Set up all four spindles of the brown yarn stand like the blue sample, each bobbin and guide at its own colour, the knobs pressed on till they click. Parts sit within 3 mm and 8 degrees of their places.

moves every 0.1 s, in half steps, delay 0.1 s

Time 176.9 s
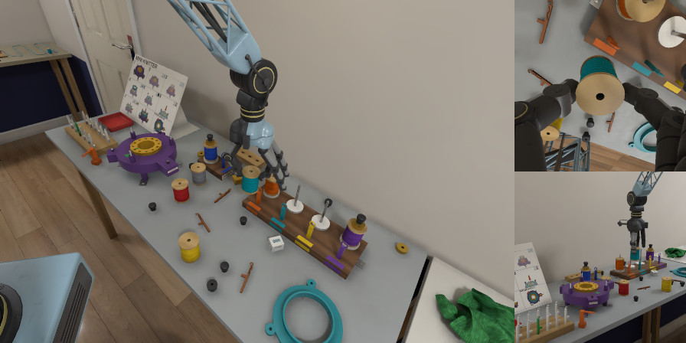C538 R510611393504600498599495484041t500466676i530597676m500530678r470597676e439464344

R619466517500476500500
R609470516502478499500
R596478513502480499500
R573498511501484497500
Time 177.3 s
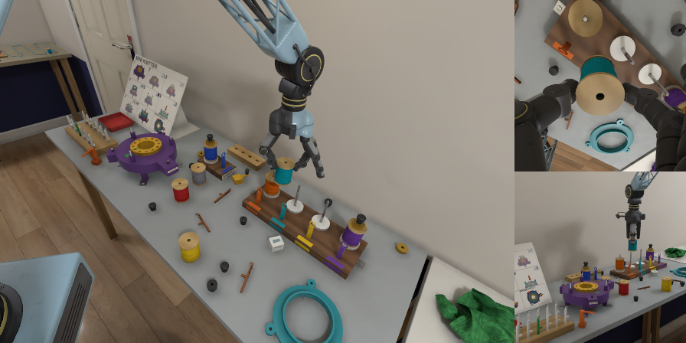C538 R534604396504600499600496501041t500466676i530597676m500530678r470597676e452469346

R552518507501488497500
R527528505
R508522502
R500512500
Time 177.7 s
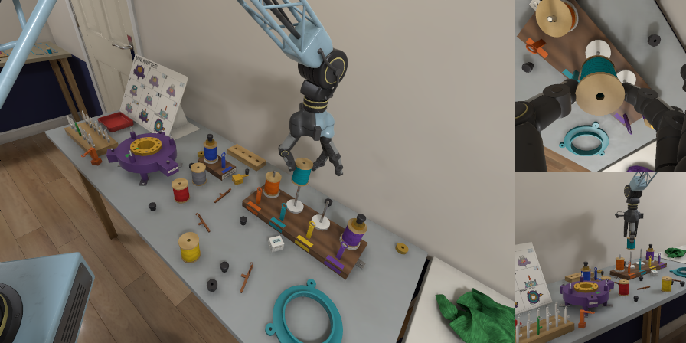C538 R543607397504600499600496508041t500466676i530597676m500530678r470597676e457473348

R497504499500500500500
hold
hold
hold
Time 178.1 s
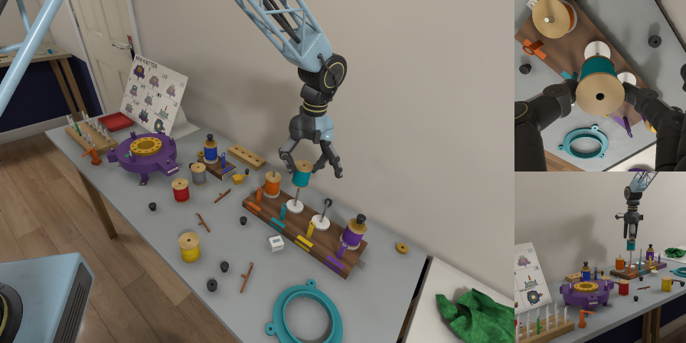C538 R543609397505600499600496508041t500466676i530597676m500530678r470597676e457474348

R502502499
R502506496502500499500
R502510496
R501508497
R500508500
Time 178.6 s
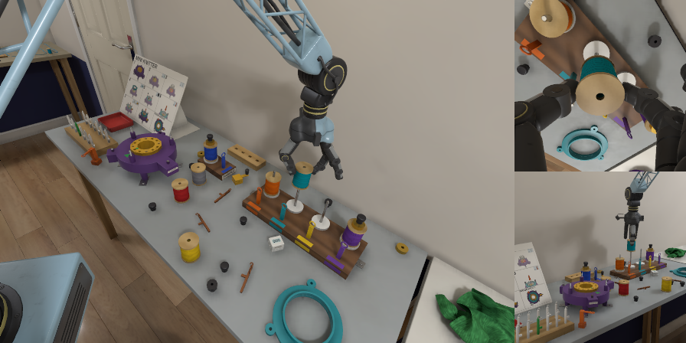C538 R543610397505600500600495508041t500466676i530597676m500530678r470597676e458474348

R500508500
R500508500
R500508500
hold
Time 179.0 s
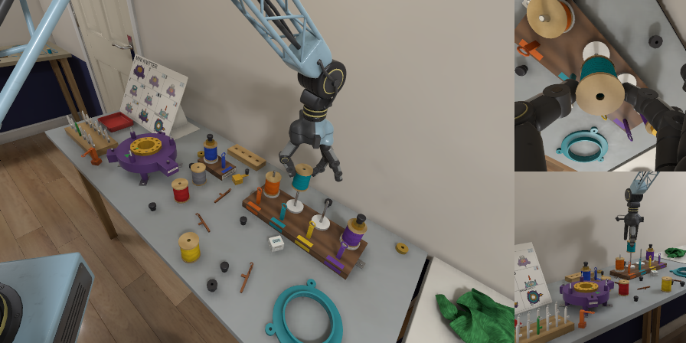C538 R543612397505600500600495508041t500466676i530597676m500530678r470597676e458474349

hold
hold
R498508501
R498522501
R498542501
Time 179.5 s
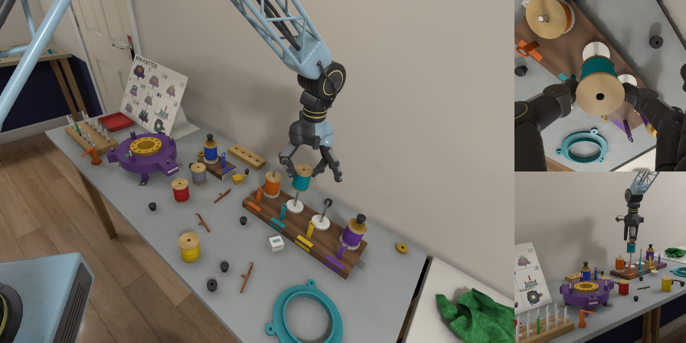C538 R543613397505600500600495508041t500466676i530597676m500531678r470597676e459476350

R500558500
R500566500
R500566500500500500500
R499556498
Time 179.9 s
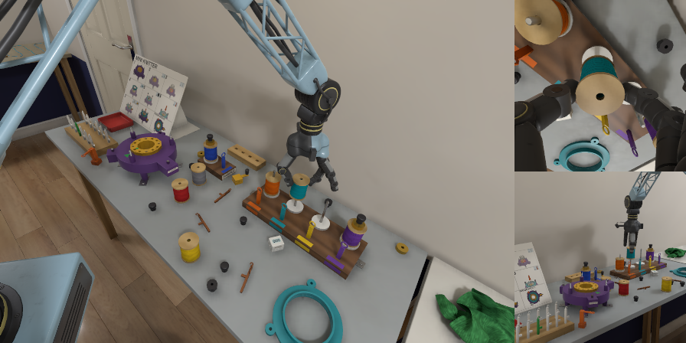C538 R543625397505600500600495508041t500466676i530597676m500531678r470597676e463481354

R500544500
R500528500
R500518500
hold
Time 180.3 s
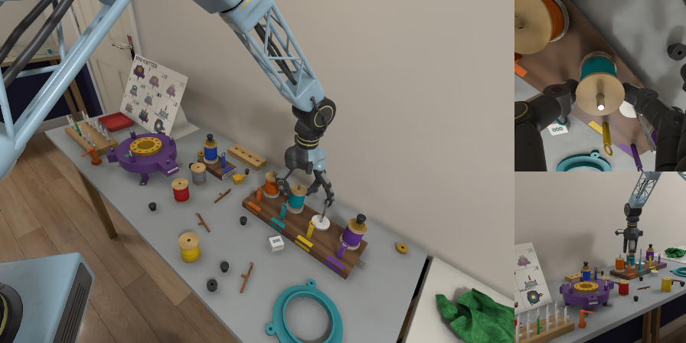C538 R543633397505600500600495508041t500466676i530597676m500531678r470597676e465485356

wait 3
R500500500t500505499m500492498
Rt500501500m500499500
R500502500t500499500m500501500
Rt500499500
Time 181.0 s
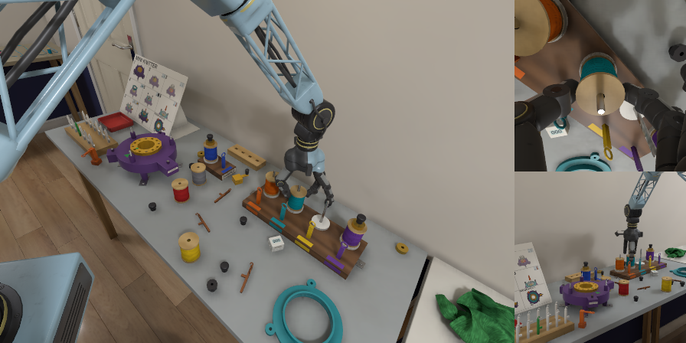C538 R543634397505600500600495508043t500466676i530597676m500532678r470597676e466485356

Rt500499500m500501500
Rt500498500
Rt500495500i500502499m500505500r500502499
Rt500490500i500514492m500510500r500514492
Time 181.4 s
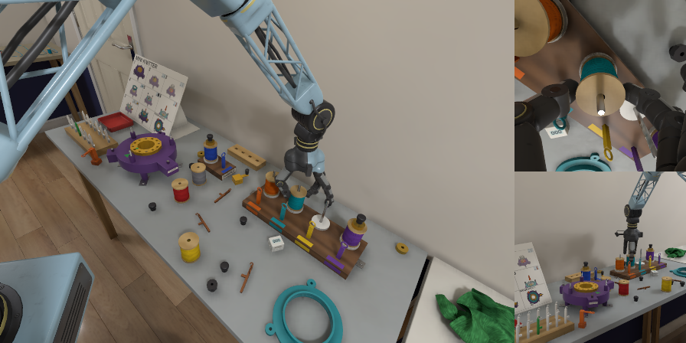C538 R543635397505600500600495508046t500464676i530597676m500533678r470597676e466485356

Ri500517490r500520487
Rt500494500i500516490m500506500r500520487
Rt500498500i500513491r500514490
Ri500510492r500509493
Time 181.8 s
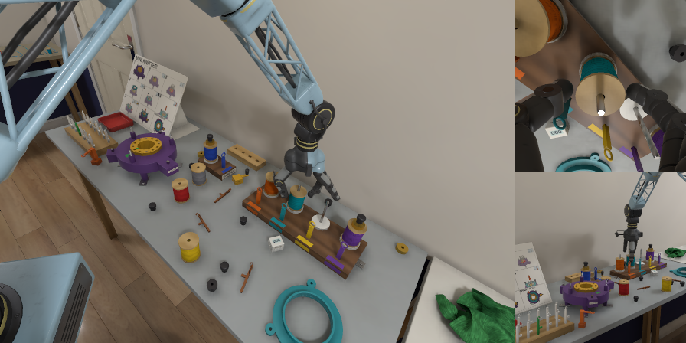C538 R543635397505600500600495508064t500456676i530616664m500542678r470619662e466485356

Ri500507494r500505496
Ri500505496
Ri500505496r500502498
Rr500502498
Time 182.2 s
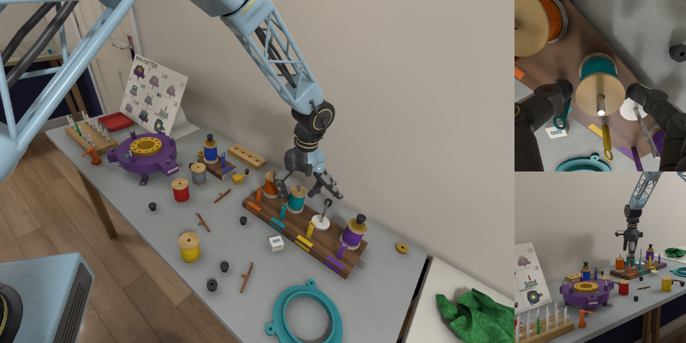C538 R543635397505600500600495508064t500456676i530622660m500542678r470623659e466485356

R498494501
R498486501r500503497
R499470498i500502498
R499454498
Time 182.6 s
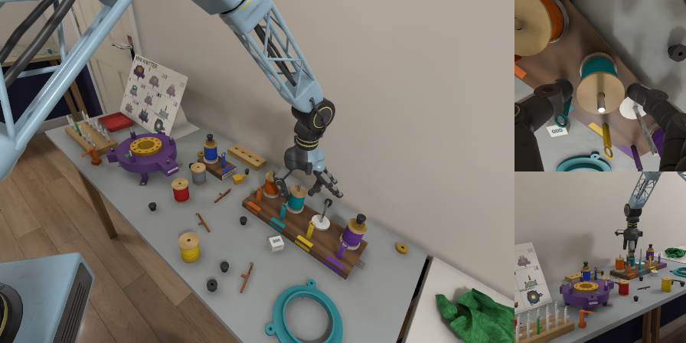C538 R543633397505600500600495508064t500456676i530623659m500542678r470622659e465485356

R500440500
R500434500i500503497
R502440499
R502450499
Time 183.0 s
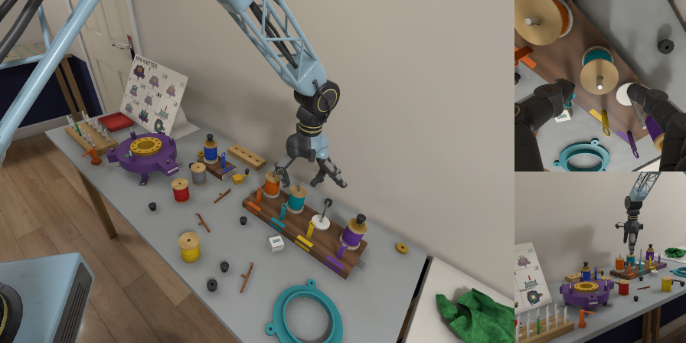C538 R543619397505600500600495508064t500456676i530623659m500542678r470622659e461478351

R500464500
R498476501
R498488501
hold
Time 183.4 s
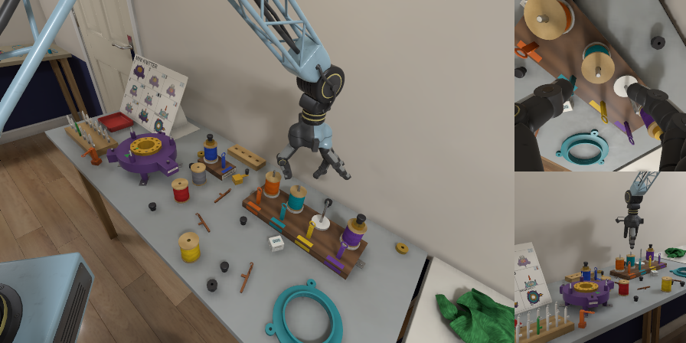C538 R543614397505600500600495508064t500456676i530623659m500542678r470622659e459475350

hold
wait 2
R500502500e507496500
Re510490505
Re513484509
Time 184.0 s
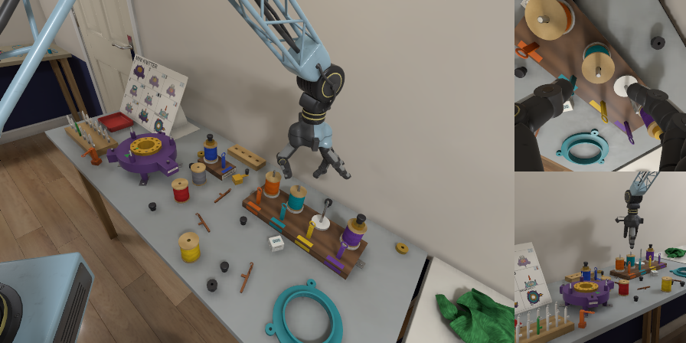C538 R543614397505600500600495508064t500456676i530623659m500542678r470622659e459475349

Re512482511
Re513480513
Re513480513
R500500500500500500500e513480513
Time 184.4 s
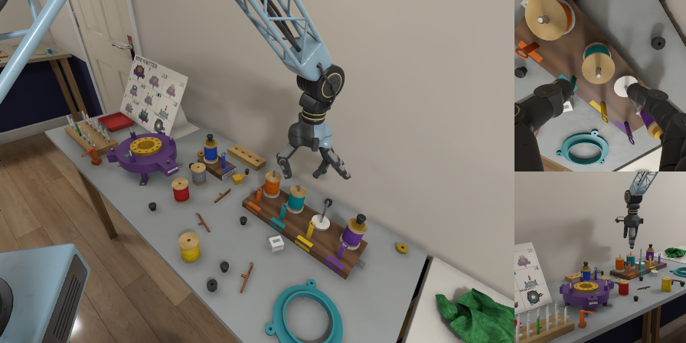C538 R543614397505600500600495508064t500456676i530623659m500542678r470622659e462470352

R500500500e512482511
Re510482508
R500498500e509488506
Re505492504
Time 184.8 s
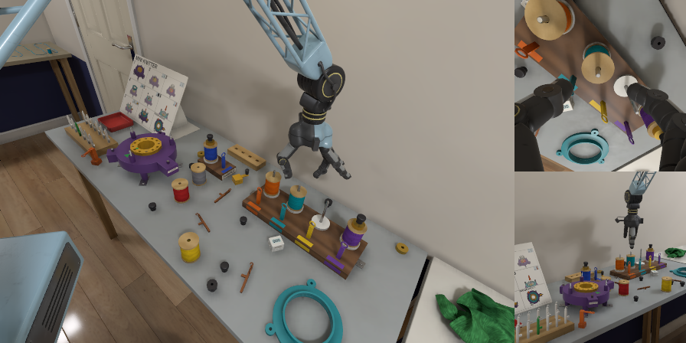C538 R543614397504600500600496508064t500456676i530622659m500542678r470622659e464467354

hold
hold
hold
R489500493
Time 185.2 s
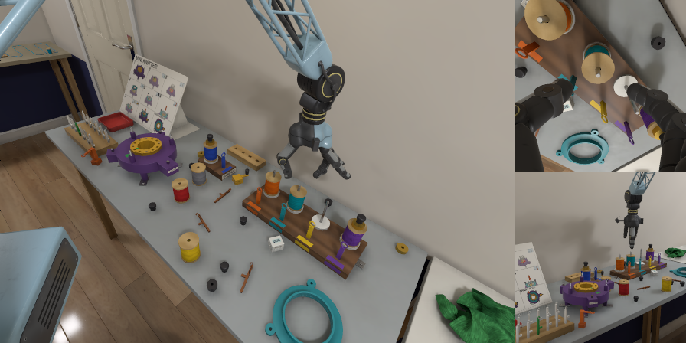C538 R543614397504600500600496508064t500456676i530622659m500542678r470622659e465467354

R476504484
R454508472500498500500
R432514460
R413518448500498500500
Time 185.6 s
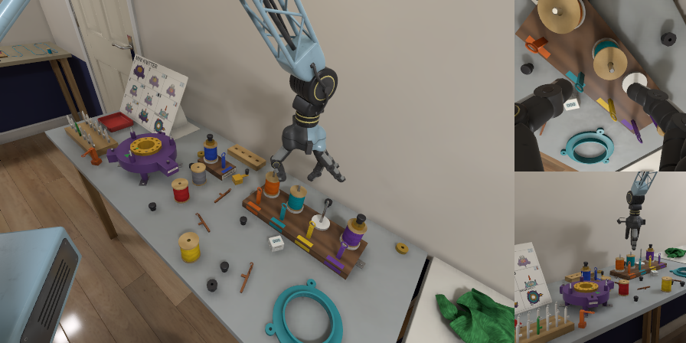C538 R537615393504600500600496509064t500456676i530622659m500542678r470622659e463464353

R401520440500498500500
R396522436500496500500
R394522437498496501500
R397522437498496501500
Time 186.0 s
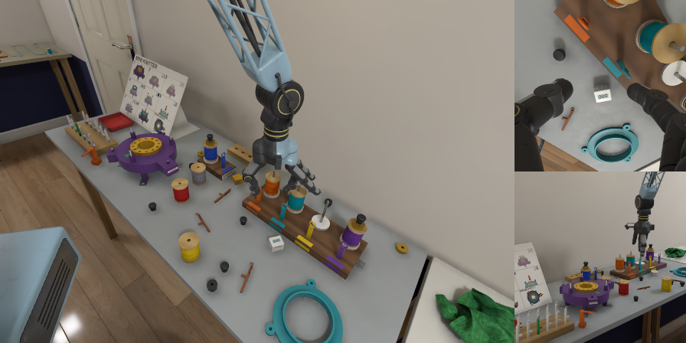C538 R517620381505600501599495511064t500456676i530622659m500542678r470622659e455456348

R395522439
R394522437498496501500
R396522436
R397520437499496503500
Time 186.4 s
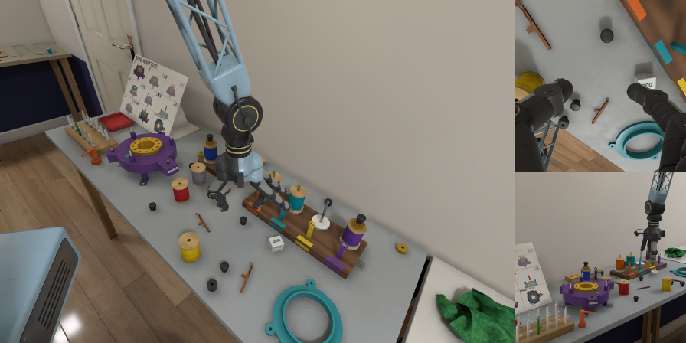C538 R493624367505600500599495513064t500456676i530622659m500542678r470622659e448449342

R401520440
R409518446498498501500
R420518451498498501500
R435514461
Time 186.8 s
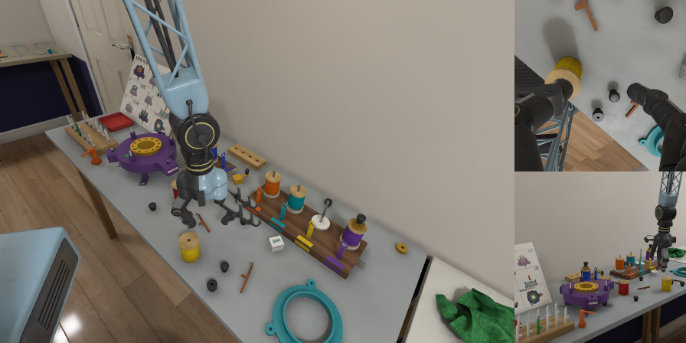C538 R476628357505600500599495515064t500456676i530622659m500542678r470622659e447447340

R452510469501498502500
R467506481
R478504488
hold
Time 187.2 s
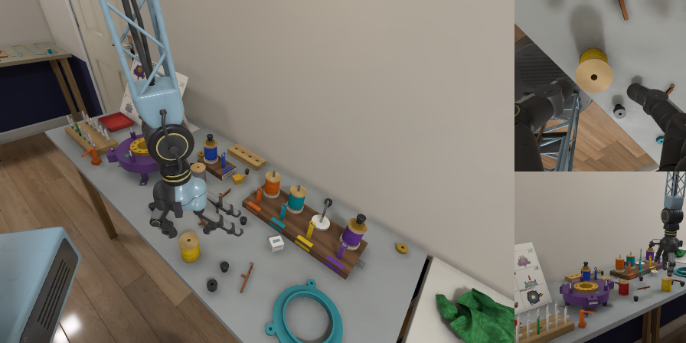C538 R467630351505600501599495516064t500456676i530622659m500542678r470622659e448446338

hold
R500500500
hold
R500502500
R500506500
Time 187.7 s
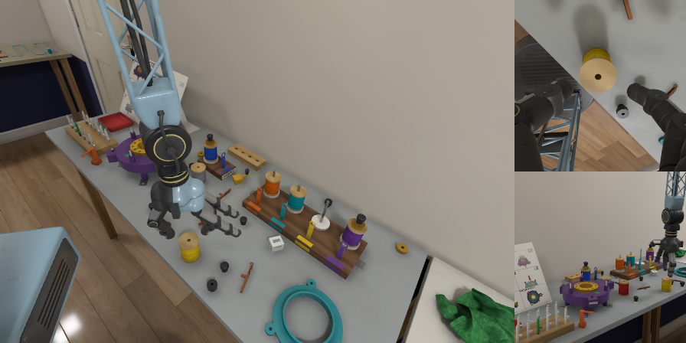C538 R466630351504600501599496516064t500456676i530622659m500542678r470622659e448446338

R500510500
R498522501
R498532501497498499500
R499538503
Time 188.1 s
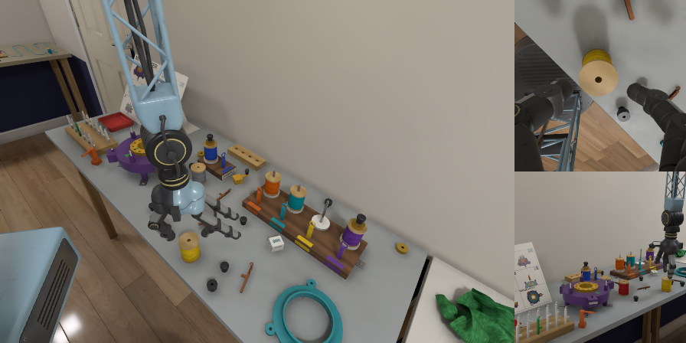C538 R466634351504600500599496516064t500456676i530622659m500542678r470622659e451450341

R499536503500500500500
R500530500
R501524497
R500516500
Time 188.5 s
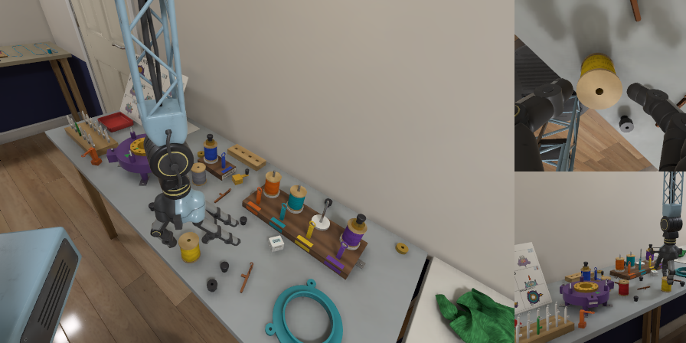C538 R466640351504600500599496516064t500456676i530622659m500542678r470622659e457454345

R499510498
hold
R500500500
hold
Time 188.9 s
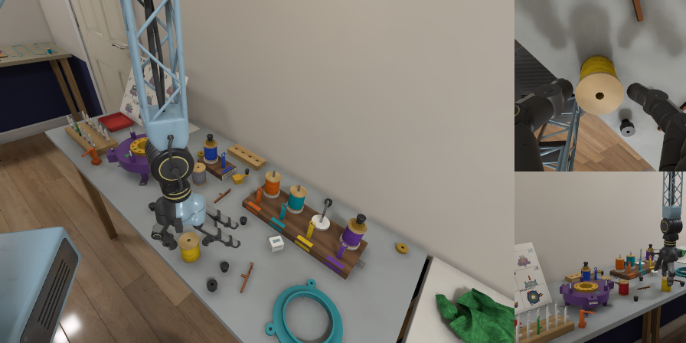C538 R466642351504600500599496516064t500456676i530622659m500542678r470622659e460457346

hold
R500502500t500502500i500502498m500498500r500503497
Rt500505500m500495500
hold
R498500501t500505500m500495500r500503497
Rt500505500m500495500
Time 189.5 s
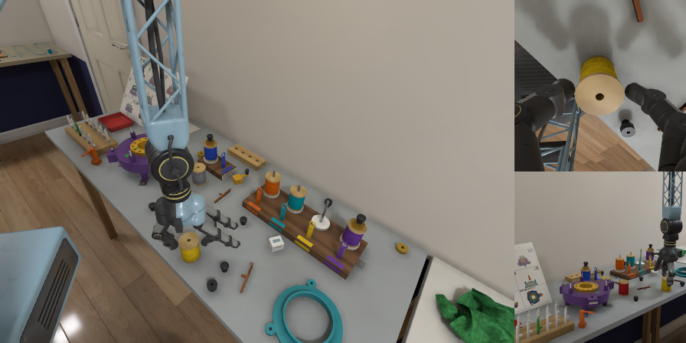C538 R466642351504600500599496516057t500459676i530622660m500539678r470622660e460457346

Rt500505500m500495500
Rt500505500m500495500
Rt500505500m500495500
Rt500505500m500495500
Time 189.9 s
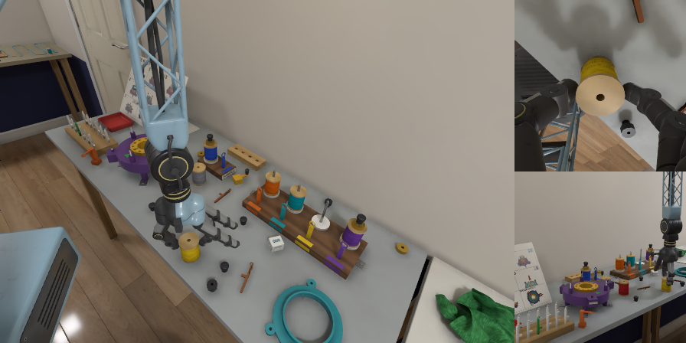C538 R465642351504600500599496516044t500465676i530621660m500532678r470621660e460457346

Rt500501500m500498500
Rt500504499i500502498m500493498r500502498
Rt500507498i500498502m500487496r500498501
Rt500510497i500494505m500484495r500494504
Ri500492506m500486496r500493505
Rt500510497i500491506m500485496r500495504
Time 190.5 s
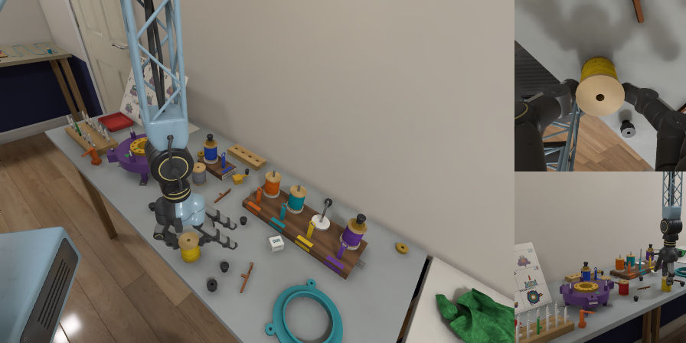C538 R465642351504600500599496516042t500466676i530618663m500531678r470613667e460457346

Rt500510498i500493505r500498501
Ri500492505
R500498500i500492505r500501500
R500488500
